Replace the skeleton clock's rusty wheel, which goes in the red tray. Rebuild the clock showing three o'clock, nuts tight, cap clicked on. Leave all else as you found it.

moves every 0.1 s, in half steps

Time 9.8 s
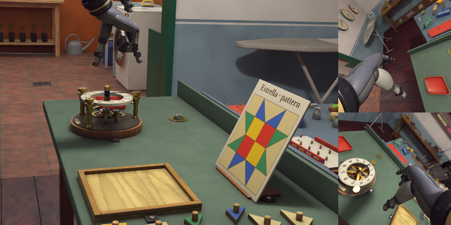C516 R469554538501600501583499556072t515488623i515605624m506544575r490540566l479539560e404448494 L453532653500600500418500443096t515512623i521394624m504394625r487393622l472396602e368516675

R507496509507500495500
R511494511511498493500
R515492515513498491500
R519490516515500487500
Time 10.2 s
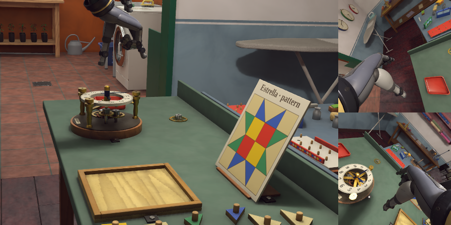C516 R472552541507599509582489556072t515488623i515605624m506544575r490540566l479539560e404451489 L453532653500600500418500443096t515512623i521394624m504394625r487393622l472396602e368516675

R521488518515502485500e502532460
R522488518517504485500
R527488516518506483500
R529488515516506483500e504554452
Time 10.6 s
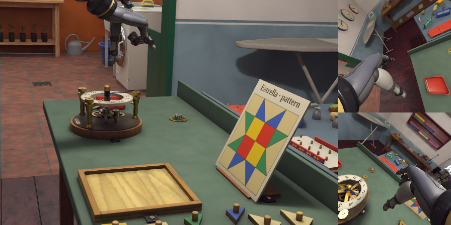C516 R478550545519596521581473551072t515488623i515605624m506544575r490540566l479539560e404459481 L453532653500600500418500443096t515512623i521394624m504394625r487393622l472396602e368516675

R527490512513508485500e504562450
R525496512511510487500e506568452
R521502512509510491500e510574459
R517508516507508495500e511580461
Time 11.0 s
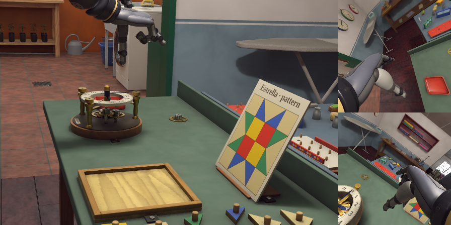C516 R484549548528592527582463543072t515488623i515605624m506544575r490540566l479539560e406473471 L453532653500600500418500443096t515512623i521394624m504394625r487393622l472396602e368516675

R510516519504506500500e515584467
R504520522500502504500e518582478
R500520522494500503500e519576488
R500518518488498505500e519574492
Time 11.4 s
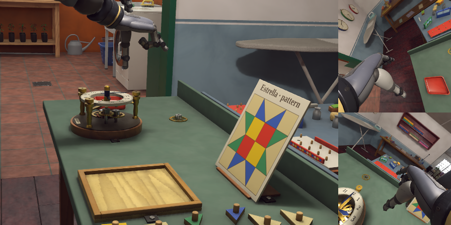C516 R484554552526593525584466542072t515488623i515605624m506544575r490540566l479539560e410491465 L453532653500600500418500443096t515512623i521394624m504394625r487393622l472396602e368516675

R496518518483492507500e518572496
R488520523481484508500e520568502
R477520528481478512500e523564510
R469518535481472514500
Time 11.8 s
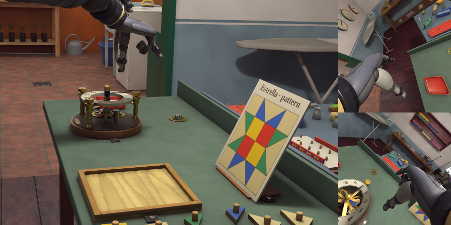C516 R481558557515598515580479556072t515488623i515605624m506544575r490540566l479539560e414506466 L453532653500600500418500443096t515512623i521394624m504394625r487393622l472396602e368516675

R460514541485464513500
R454508542487458513500
R450502544489456511500
R448496546493452509500
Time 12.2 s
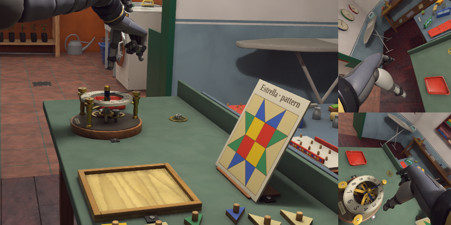C516 R470559567503600508559492580072t515488623i515605624m506544575r490540566l479539560e419519470 L453532653500600500418500443096t515512623i521394624m504394625r487393622l472396602e368516675

R446492541497452510500
R448486538499452508500
R451484536502454504500
R455484532504456502500
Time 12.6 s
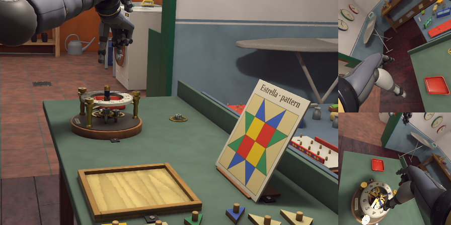C516 R458557575495600508528494596072t515488623i515605624m506544575r490540566l479539560e424527476 L453532653500600500418500443096t515512623i521394624m504394625r487393622l472396602e368516675

R468486517502462500500
R493490489495474493500
R508494473489484491500
R513496471489488493500
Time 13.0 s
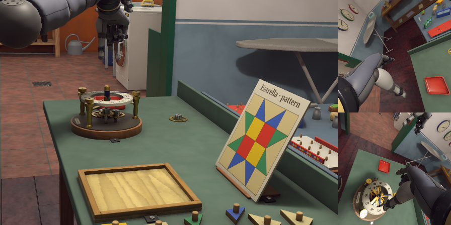C516 R457555573499600502509498600072t515488623i515605624m506544575r490540566l479539560e425528478 L453532653500600500418500443096t515512623i521394624m504394625r487393622l472396602e368516675

R508498481492492495500e500502500
R505500490
hold
hold
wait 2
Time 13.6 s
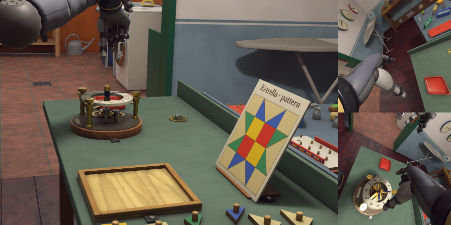C516 R458555570500600500507500600072t515488623i515605624m506544575r490540566l479539560e425528478 L453532653500600500418500443096t515512623i521394624m504394625r487393622l472396602e368516675

hold
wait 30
R500512500502500500500t500503501i500492502
R500526500504500500500t500505502i500490502
R500548500506500499500i500491501
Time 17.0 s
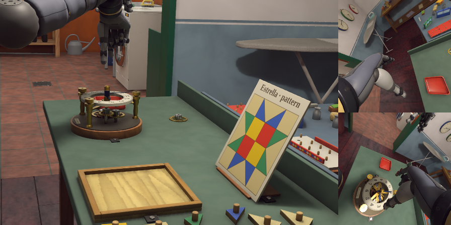C516 R458559571500600502507498600064t515491624i515597626m506544575r490540566l479539560e424528477 L453532653500600500418500443096t515512623i521394624m504394625r487393622l472396602e368516675

R500564500508500499500t500505501i500495500
R500570498510500499500t500505500i500496500
R502564498508500499500t500505500i500495499
R502550500t500504500i500495498
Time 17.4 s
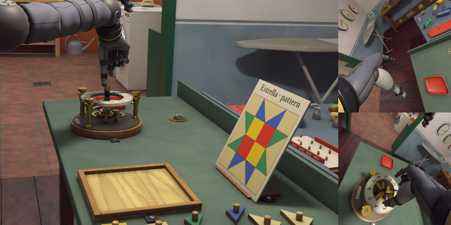C516 R459573571501600508507492599055t515497625i515591625m506544575r490540566l479539560e421529474 L453532653500600500418500443096t515512623i521394624m504394625r487393622l472396602e368516675

R500534502t500504500i500495495
R498516500t500504500i500495492
Rt500504500i500496493
R500498500t500504499i500496493
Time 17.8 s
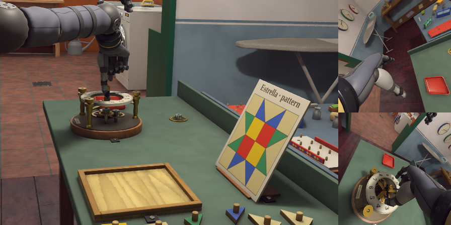C516 R458576571501600508507492599047t515502625i515584617m506544575r490540566l479539560e420530474 L453532653500600500418500443096t515512623i521394624m504394625r487393622l472396602e368516675

Rt500504496i500496492
Rt499505494i500496492
Rt499505492i500496494
Rt500505492i501495498
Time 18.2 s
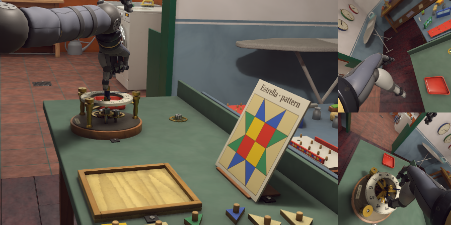C516 R459576571501600508507492599037t515509618i516578608m506544575r490540566l479539560e420530474 L453532653500600500418500443096t515512623i521394624m504394625r487393622l472396602e368516675

Rt500504492i501495499
Rt501504493i501495500
Rt501504493i501495500
Rt501504495i501495500
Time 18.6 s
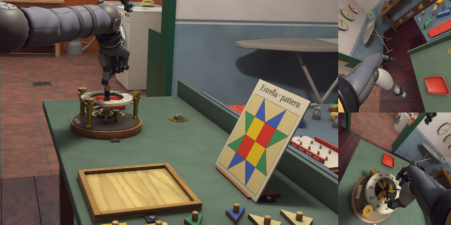C516 R459576571501600508507492599029t516514608i517572608m506544575r490540566l479539560e420530474 L453532653500600500418500443096t515512623i521394624m504394625r487393622l472396602e368516675

Rt500504497i500495500
Rt500505499i500495500
Rt500505500i500495500
Rt501505500i501495500
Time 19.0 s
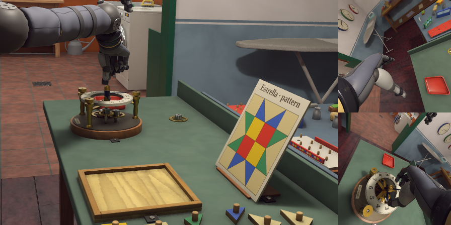C516 R459576571501600508507492599020t516520607i517566608m506544575r490540566l479539560e420530474 L453532653500600500418500443096t515512623i521394624m504394625r487393622l472396602e368516675

Rt501504500i501495500
Rt501505500i501495500
Ri500495500
Rt500504500i500495500
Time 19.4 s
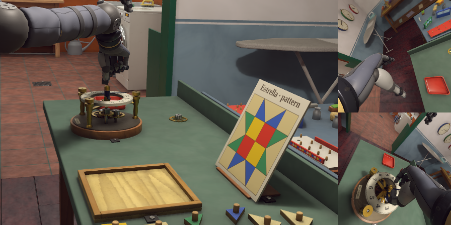C516 R459576571501600508507492599012t517525607i518561608m506544575r490540566l479539560e420530474 L453532653500600500418500443096t515512623i521394624m504394625r487393622l472396602e368516675

Rt500504500i500495500
Rt501505500i501495500
Rt501505500i501495500
Rt501505499i501495499
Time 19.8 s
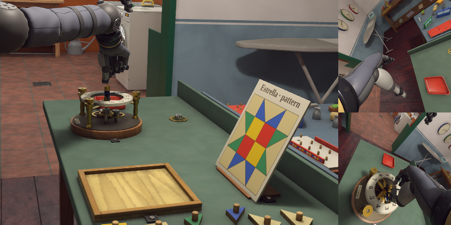C516 R459576571501600508507492599004t518531607i519555608m506544575r490540566l479539560e420530474 L453532653500600500418500443096t515512623i521394624m504394625r487393622l472396602e368516675

Rt500505499i500495499
Rt500504500
Rt500504500i500498500
Rt500504500
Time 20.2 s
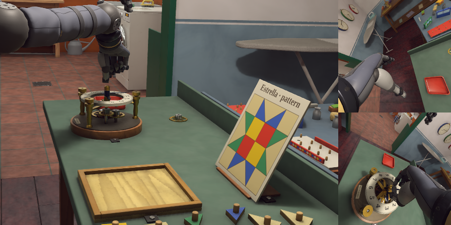C516 R459576571501600508507492599000t518536607i519552608m506544575r490540566l479539560e420530474 L453532653500600500418500443096t515512623i521394624m504394625r487393622l472396602e368516675

Rt500504500
Rt500504500
Rt500505500
Rt500500499
Rt500502498i500497498m500500498r500500498l500500499
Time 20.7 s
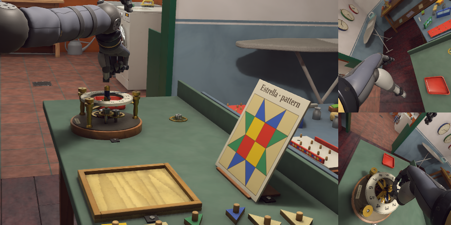C516 R459576571501600508507492599000t518539607i519552608m506544575r490540566l479539560e420530474 L453532653500600500418500443096t515512623i521394624m504394625r487393622l472396602e368516675

Rm500500497r500500497l500500498
R500502500t500505497i501494497m500500497r500500497l501500497
R500506500t500503499i500497499m500500497r500500497l501501497
R500508500t500502499m500500497r500500497
R500508500m500500497l500501498
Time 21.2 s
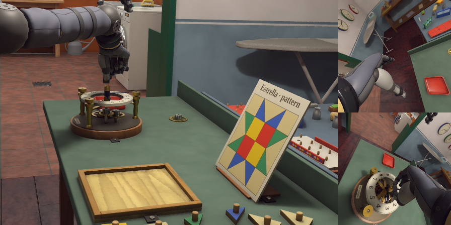C516 R459577571501600508507492599000t517539606i519551608m506544570r490540562l479540556e420530474 L453532653500600500418500443096t515512623i521394624m504394625r487393622l472396602e368516675

R500510500r500501498
R500510500i501499499
R500510500
R500510502
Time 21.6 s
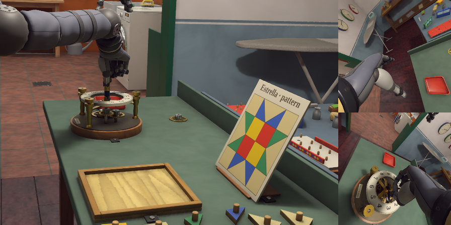C516 R459579571501600508507492599000t517539606i520551607m506544568r490541560l479540555e420531474 L453532653500600500418500443096t515512623i521394624m504394625r487393622l472396602e368516675

R498510500t501501499
R500500500t501509495i501492495
R498498500t503517490i503484489m500500499
Rt504522485i504480485m500501498r500501498l500501498
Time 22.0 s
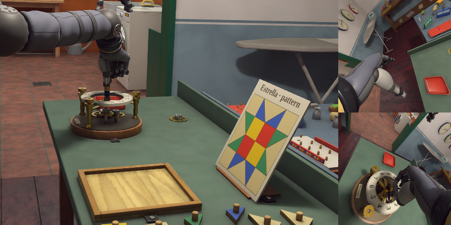C516 R459579571501600508507492599000t517540605i520550607m506544568r490541560l479540555e420531474 L453532653500600500418500443096t515512623i521394624m504394625r487393622l472396602e368516675

Rm500500497r500501497
Rt504522484m500500497l500501498
R500500500m500500497r500501498l500501498
Rt504521486i504483486m500501498
